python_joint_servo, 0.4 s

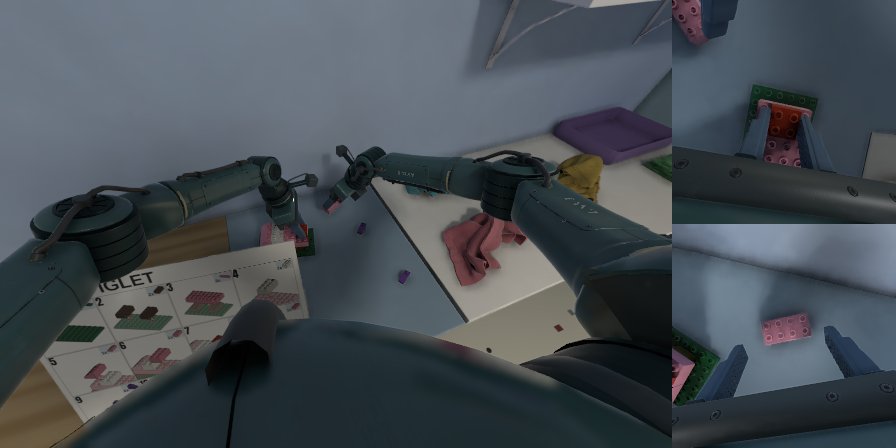R joints 67 28 -90 57 -100 40 -4, 647 -171 821, 42 28 -86, 55 -83 0, 87. L joints 74 -2 -104 41 105 -61 -60, 550 -41 826, -4 -28 -96, -99 15 0, 31. Torso joints 442. Base. Head -15 50. Camera 101 -20 1366, 62 -17 -76, -26 -97 0
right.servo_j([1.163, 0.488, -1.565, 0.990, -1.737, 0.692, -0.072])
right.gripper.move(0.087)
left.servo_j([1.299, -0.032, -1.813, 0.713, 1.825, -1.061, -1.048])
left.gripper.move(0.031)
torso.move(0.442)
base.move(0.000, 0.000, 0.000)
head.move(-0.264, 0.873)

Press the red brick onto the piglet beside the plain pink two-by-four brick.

right.servo_j([1.164, 0.485, -1.563, 0.983, -1.732, 0.695, -0.078])
left.servo_j([1.287, -0.037, -1.809, 0.700, 1.819, -1.063, -1.057])
left.gripper.move(0.001)
torso.move(0.441)
head.move(-0.261, 0.870)
